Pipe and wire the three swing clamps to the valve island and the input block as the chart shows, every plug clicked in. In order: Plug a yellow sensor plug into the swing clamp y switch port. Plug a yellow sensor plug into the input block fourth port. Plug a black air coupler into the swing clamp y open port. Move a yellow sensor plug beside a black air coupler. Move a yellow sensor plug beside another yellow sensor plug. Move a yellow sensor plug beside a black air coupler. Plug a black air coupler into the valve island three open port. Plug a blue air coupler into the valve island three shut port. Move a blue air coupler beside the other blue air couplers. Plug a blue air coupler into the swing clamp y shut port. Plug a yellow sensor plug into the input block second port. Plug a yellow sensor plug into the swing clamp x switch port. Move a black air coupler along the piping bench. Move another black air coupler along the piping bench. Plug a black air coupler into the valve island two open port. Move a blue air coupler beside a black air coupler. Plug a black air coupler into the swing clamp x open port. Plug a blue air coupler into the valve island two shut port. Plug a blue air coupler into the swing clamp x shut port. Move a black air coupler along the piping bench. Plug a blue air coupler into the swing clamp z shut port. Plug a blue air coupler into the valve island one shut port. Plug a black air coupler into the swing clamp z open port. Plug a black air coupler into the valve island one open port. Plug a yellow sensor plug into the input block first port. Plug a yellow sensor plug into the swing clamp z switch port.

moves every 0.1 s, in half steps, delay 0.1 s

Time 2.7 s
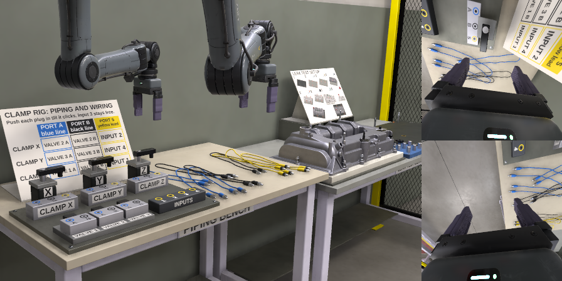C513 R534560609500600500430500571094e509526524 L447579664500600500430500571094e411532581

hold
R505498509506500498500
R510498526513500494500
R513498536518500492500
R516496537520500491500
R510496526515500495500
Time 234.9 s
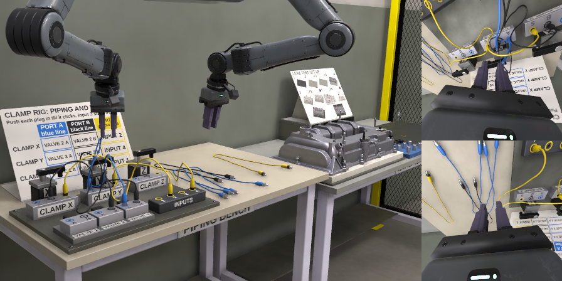C513 R499584652486598513434500425021e590508613 L425582609495597522402500478020e409507510

R508548493481502479500
R509552495478502478500
R510556493478502476500
R510556491477502474500
R510554493477502474500
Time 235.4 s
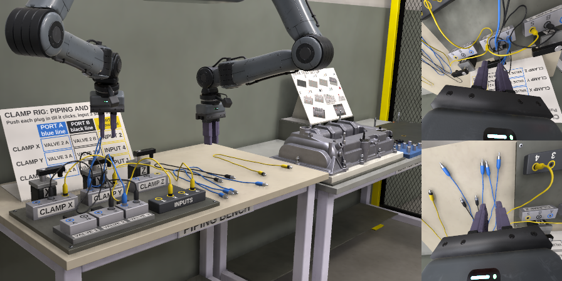C513 R502598650507600493432500426021e571518603 L424582608495597522402500478020e409507510

R508554493476502476500
R508554493478502476500
R508552493477502474500
R510550493478502476500
R508548493478502478500
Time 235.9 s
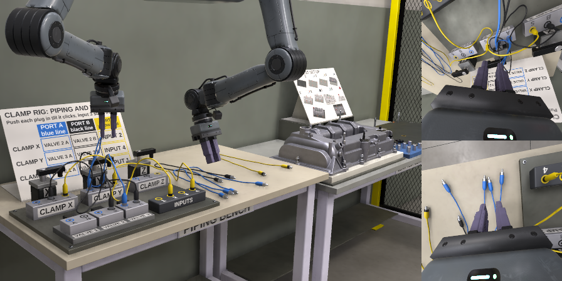C513 R504613648530591471431500428021e553527610 L425582609495597522402500478020e409507510

R509546495481502479500
R506534498486502483500
R503520497490500488500
R501510497
hold
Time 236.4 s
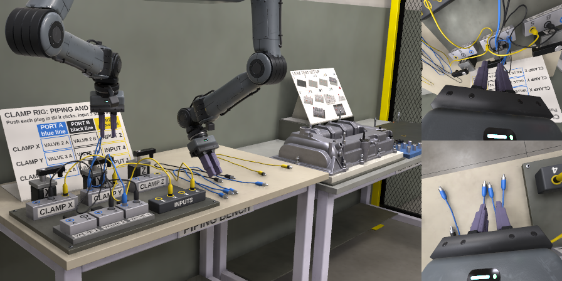C513 R506623647543580458430500428021e541531620 L425582609495597522402500478020e409507510

hold
hold
hold
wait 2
R511508488494498495500
R523518474491496490500
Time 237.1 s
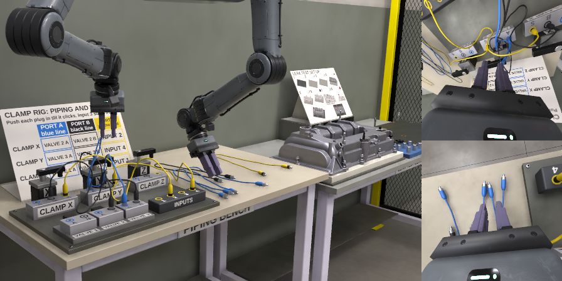C513 R506623647544580458430500428021e541531620 L425582609495597522402500478020e409507510

R528524468490494488500
R528524468488494489500
R520522477491496492500
R511520488496498495500
R505520496
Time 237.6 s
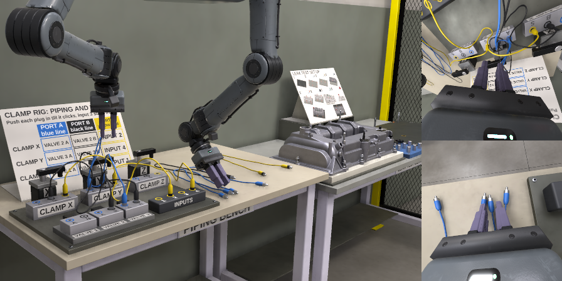C513 R513630639553571453434500425021e538531622 L425582609495597522402500478020e409507510

R501518497
R500512500
R501504502
R509500495
R517500486500500500479
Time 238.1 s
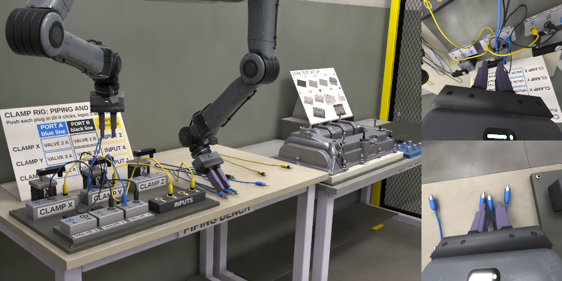C513 R513633639553571453434500425021e536532625 L424582609495597522402500478020e409507510

R513502489
hold
R500502500
hold
hold
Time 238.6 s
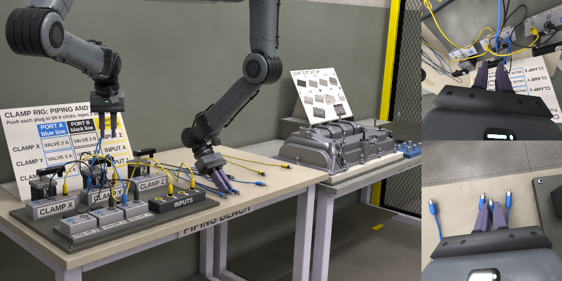C513 R515633637553571453434500425012e538531623 L425582609495597522402500478020e409507510

hold
hold
hold
hold
R500498500
R500494500
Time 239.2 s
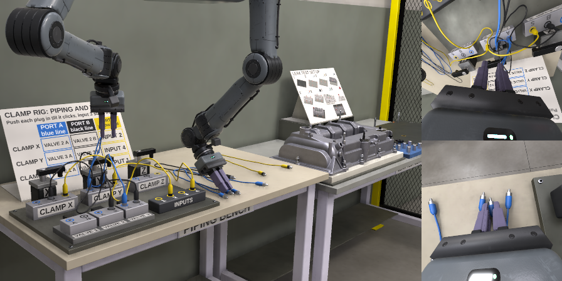C513 R515633637553571453434500425012e538531623 L425582609495597522402500478020e409507510

R502476499504500505500
R501458502510500512500
R501452502511498515500
R492452502511496515500
R475456508512492519500
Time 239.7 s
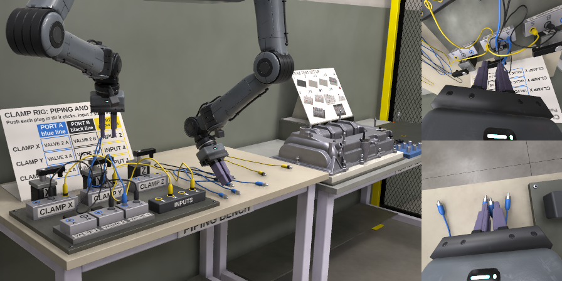C513 R515625638547577458434499425012e547529615 L425582609495597522402500478020e409507510

R460460513512488524500
R453464517512484526500
R449466518513482527500
R447466517513484527500
R445466517513484527500
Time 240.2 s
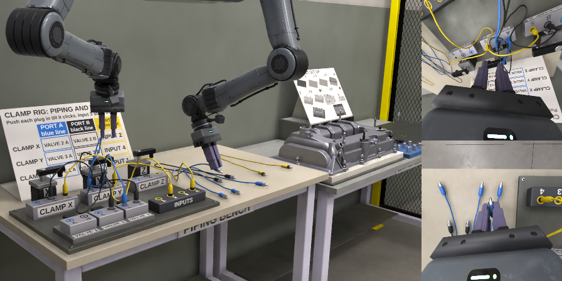C513 R505614641533591473445495417012e555527610 L425582609495597522402500478020e409507510

R445466517513482527500
R444466516513482527500
R445464517513484527500
R445464517513484529500
R443464518513482529500
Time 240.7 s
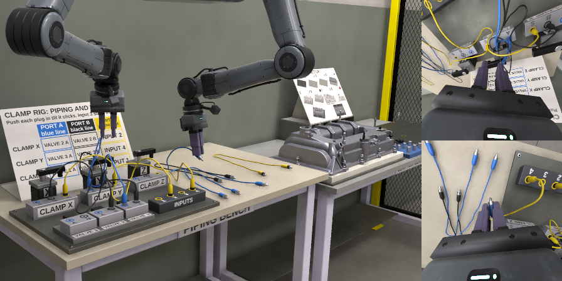C513 R489604646511599489461494408012e560525611 L425582609495597522402500478020e409507510

R445464517513482527500
R442462516513482527500
R446462515513484527500
R454468513512486524500
R465476509508490518500
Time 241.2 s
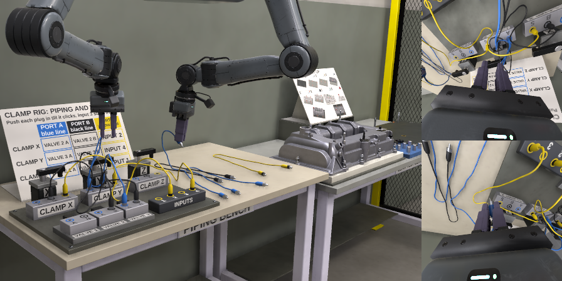C513 R474593651485599501478498402012e564525614 L425582609495597522402500478020e409507510

R481488506503494510500
R494496500501498504500
R500500500
hold
hold
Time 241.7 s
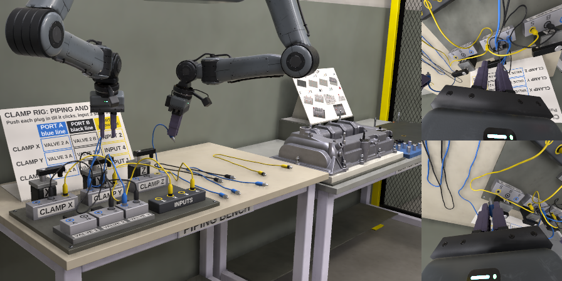C513 R469590652476597504483500401012e565525616 L425582609495597522402500478020e409507510

hold
hold
hold
B499495503
B499486508
B499476513
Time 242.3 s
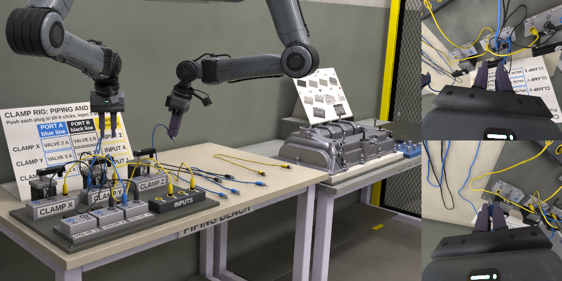C513 R469590652476597504484500401012e565525616 L425582608495597522402500478020e410507510

B499467518
B499458523
B498450527
B498444530
B498440532
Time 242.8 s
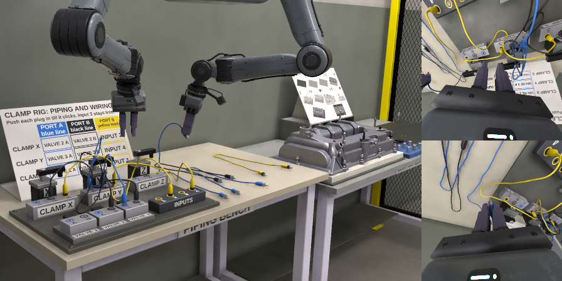C513 R482590660476597502491500400012e580525632 L441582614494597522404500471020e434507515

B499437534
B499435536
B499434536
B498435536
B498437534
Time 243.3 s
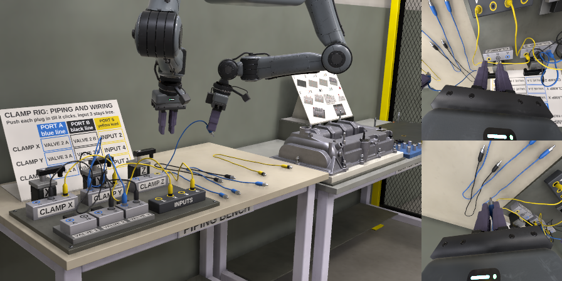C513 R503590678476597499504500400012e604525663 L469582626491597521409500458020e475507527

B499441532
B499447529
B499454525
B498461521
B498469517
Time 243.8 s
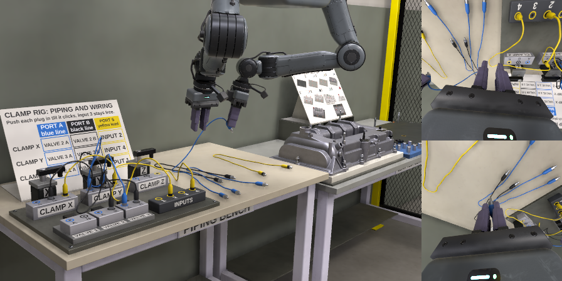C513 R520590696476597496516500401012e622525692 L492582640488597520415500448020e510507542

B499478512
B500489506
hold
hold
hold
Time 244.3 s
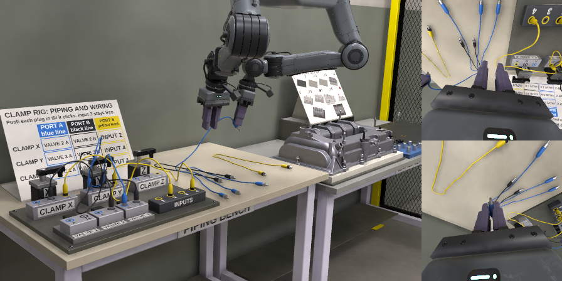C513 R525590702476597495520500402012e627525702 L499582645487597519417500444020e520507548

hold
hold
hold
L502510499495500497500
L501524497489500493500
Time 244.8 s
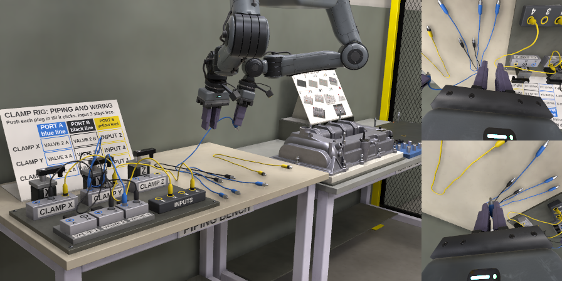C513 R524590701476597495520500402012e627525702 L499583645488597519417500444020e520507548

L503538495481498487500
L507550489476498483500
L505554490473498481500
L505554490473498481500
L506554492473498481500
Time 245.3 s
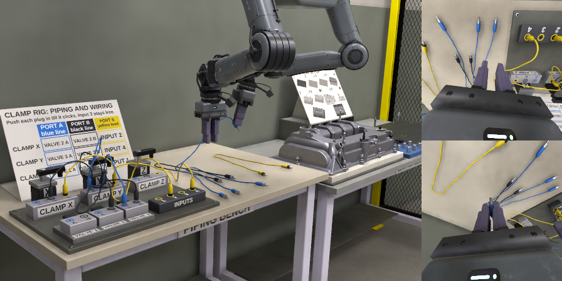C513 R525590701476597495520500402012e627525702 L500595643502600498418501443020e537516563

L508554491471498480500
L506554492471498480500
L506554492473498481500
L508552491473498481500
L506550492473498479500
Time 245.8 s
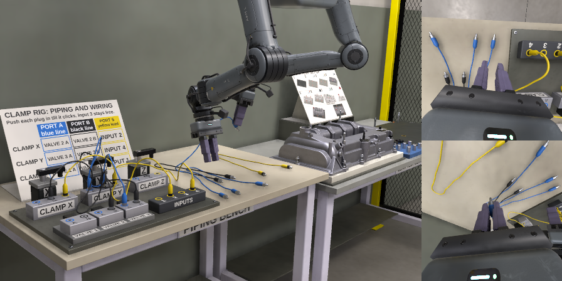C513 R524590701476597495520500402012e627525702 L502611640521594472419501441020e536525583

L504548492473498481500
L504544492476498484500
L505534494481498487500
L503522497487498492500
hold
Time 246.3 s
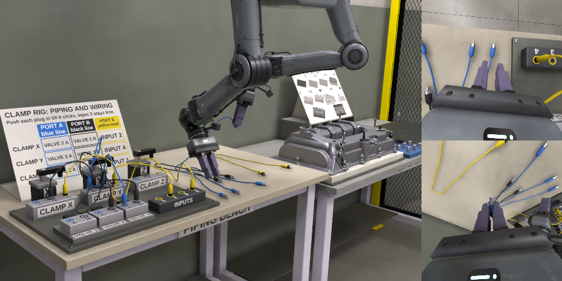C513 R524590701476597495520500402012e627525702 L504622638536581453420500440020e527531599

L499502498
hold
hold
hold
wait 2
L512508486494502495500
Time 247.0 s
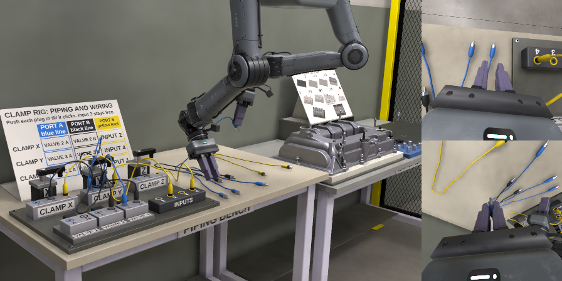C513 R524590701476597495520500402012e627525702 L504623638536580452420500439020e526531601

L524518469489504493500
L530522461489504491500
L530524461487504492500
L522524470489502493500
L514522483494502495500
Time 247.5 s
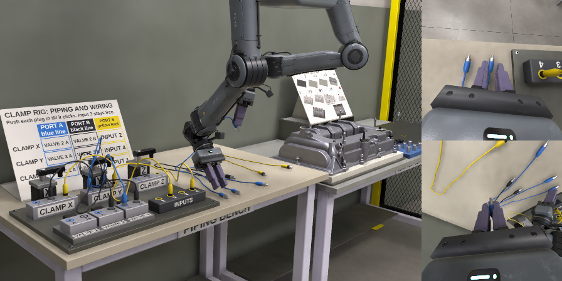C513 R524590701476597495520500402012e627525702 L510629630540572443418500442020e525531601

L508520491
L505518496500500500480
L501512497
L500506500
hold
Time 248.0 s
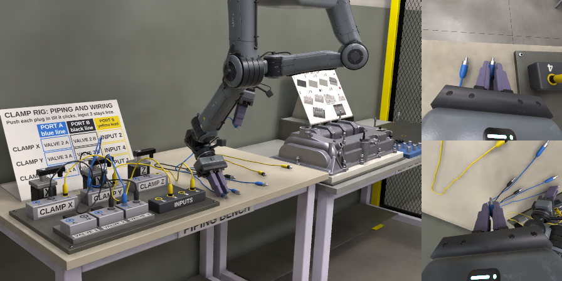C513 R524590701476597495520500402012e627525702 L512633628541571442418500443013e523532603

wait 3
L500500500
L500494500
L500476500508500504500
R503498501 L499458498513500508500
R510496505501508502500 L499450498514500510500
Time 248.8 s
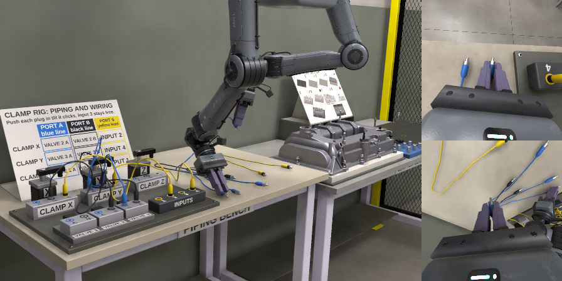C513 R524590702476597495520500402012e627525702 L512631628540573444418500443012e525531600

R519490515501516502500 L497450503514500512500
R529484526501522504500 L490448509519498515500
R536480528502530506500 L482448510522496518500
R542478533502534506500 L477448514526494521500
R542476535502534506500 L474448519526494523500
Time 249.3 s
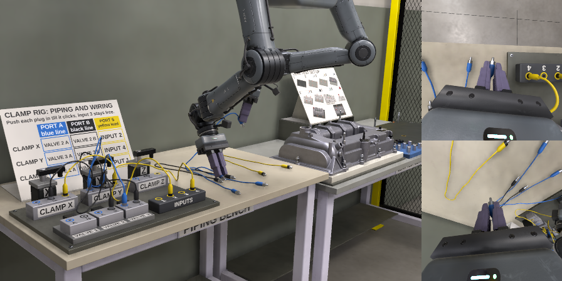C513 R531587706473596500503501400012e635520706 L510616629529586458419499441012e535526584

R542476533502532506500 L472448517526494521500
R542478535502532506500 L472448517526494521500
R542478535501534504500 L472448517526494523500
R542478533501534504500 L474448519526494523500
R542478535502532506500e537466499 L472448519526494521500
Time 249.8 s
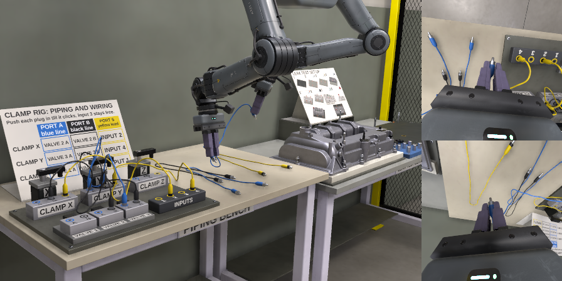C513 R543580716470595510471501404012e648511712 L502601634511598483423498436012e540519570

R540478534502530506500e535466491 L472448517526494521500
R531484526501526504500e524474497 L471446515526494523500
R521490519501518502500e515484502 L470444518526494523500
R512496511e508492500 L471444520528496523500e406458427
R503498503 L475446520527496521500e383456436
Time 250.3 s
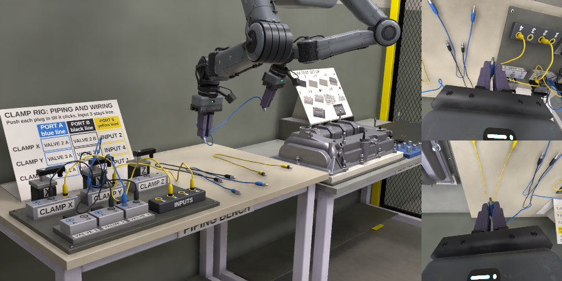C513 R552575723470593519447500415012e656503711 L494586639490599508428498431012e532510553

L477452514522496518500e401462460
L484464509517496514500e441476481
R503500501 L491482505509498508500e470488493
hold
hold
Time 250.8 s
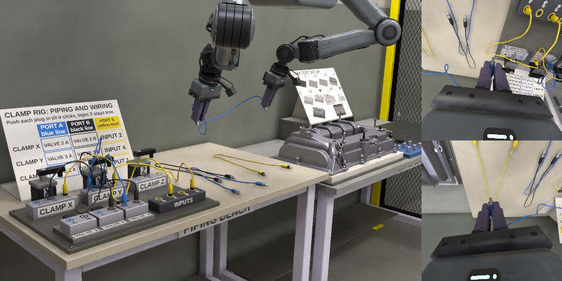C513 R553575724470594519447500415012e656503711 L489575643475593525430500428012e511501543

hold
L500500500
hold
R499500498
hold
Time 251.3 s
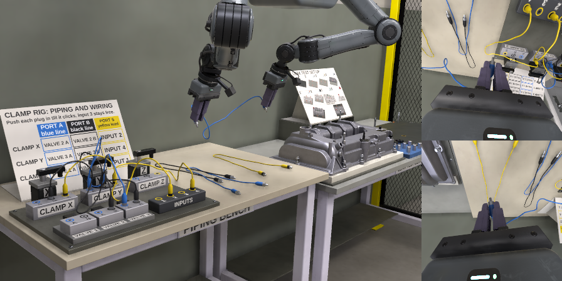C513 R553575724470594519447500415012e656503711 L489575643475593525430500429012e511501543

hold
hold
hold
hold
hold
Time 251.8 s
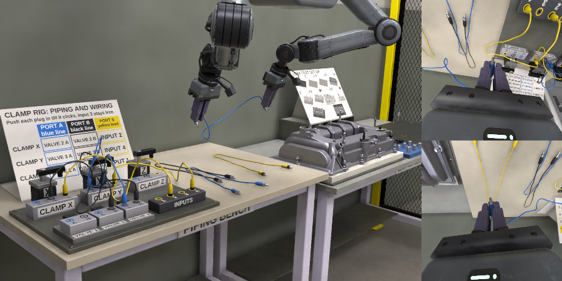C513 R553575723470594519447500415012e656503711 L489575643475593525430500429012e511501543

hold
hold
hold
hold
B500503500
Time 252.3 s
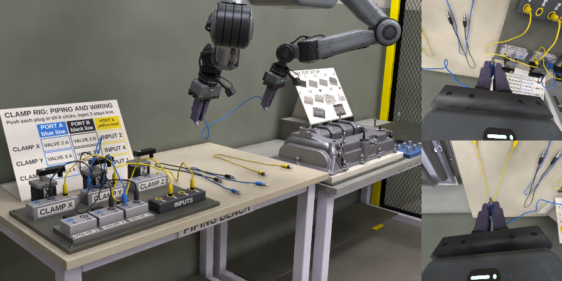C513 R553575723470594519447500415012e656503711 L489575643475593525430500429012e511501543

B499508499
B498515498
B497522498
B497528497
B496533496
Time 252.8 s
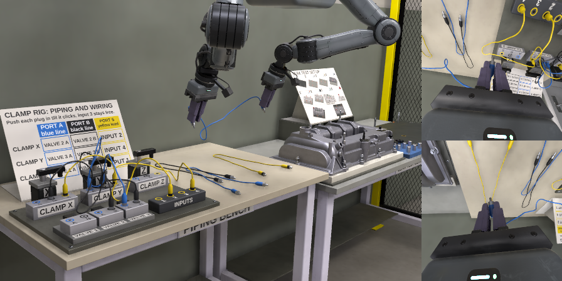C513 R550575718470594519446500416012e653503705 L486575638475593525430500429012e507501538

B495539496
B494545495
B494550494
B493554494
B493557494
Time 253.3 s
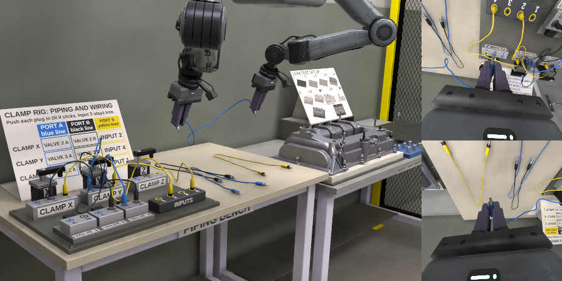C513 R539575699470594519445500417012e642503684 L473575619475593525428500430012e493501519

B493561493
B492564493
B491567493
B491568493
B492569492
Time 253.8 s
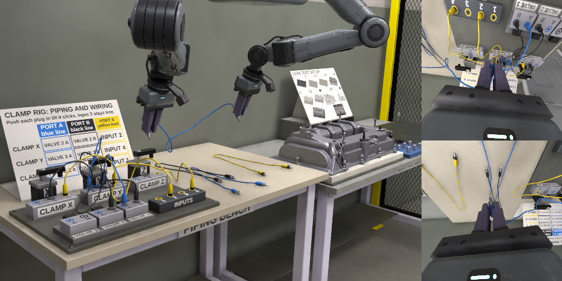C513 R522575669471594520443500418012e625503652 L454575592476594526427500432012e471501491

B492570492
B492571492
B491570493
B491568493
B492565493
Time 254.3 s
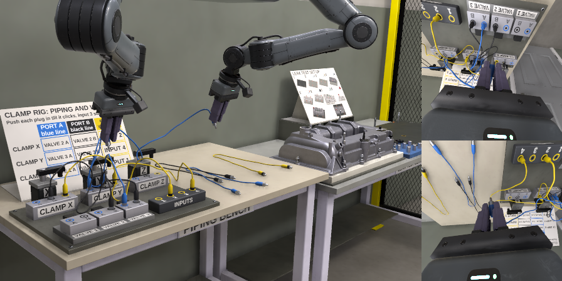C513 R501575637471593521440500420012e604503616 L431575561477593527425500434012e446501460

B493563493
B493561493
B493557493
B493553494
B494548495
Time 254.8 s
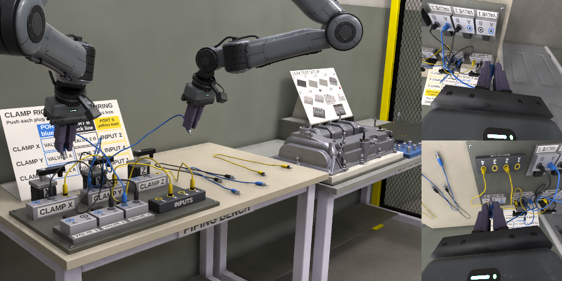C513 R482575608472594522438500421012e584503585 L410575535477594527423500436012e422501434

B495543495
B495538496
B496533497
B497526497
B497520497
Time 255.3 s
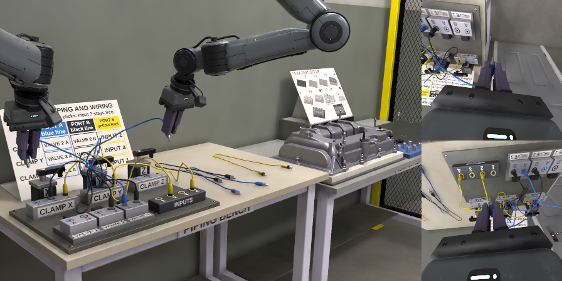C513 R470575590472594522437500422012e571503565 L396575518478594528422500438012e406501416

B498511498
hold
hold
hold
hold
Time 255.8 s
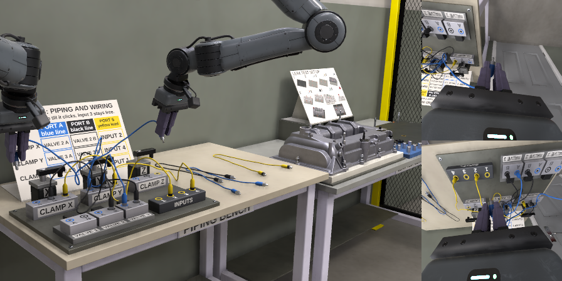C513 R467575586473593523436500423012e568503560 L393575514478593528421500438012e402501412

hold
hold
hold
hold
hold
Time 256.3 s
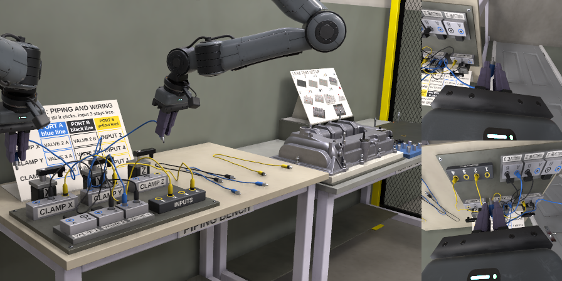C513 R467575586473594522436500423012e568503560 L393575514478593528421500438012e402501412

hold
R489506491501498504500 L495506518504504501500
R473512479504496507500 L492512540508510504500
R456518468508492512500 L487518565512516505500
R444522457511490515500 L483522585516520505500
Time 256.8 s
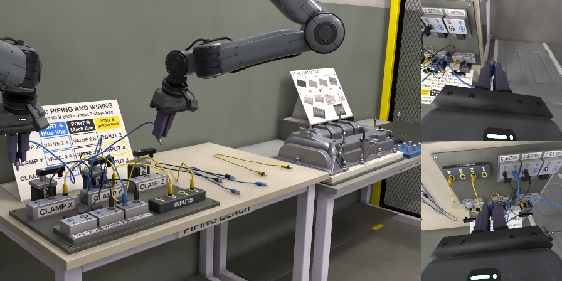C513 R464576583470592523438499422012e566505560 L392577518478592531419501441012e402504414

R435526447512488517500 L480526596519522507500
R429530443512486519500 L478526603521524508500
R428530443511488522500 L481526605521526508500
R427528441511488522500 L481528605521526508500
R429530443510486520500 L481528605521526508500
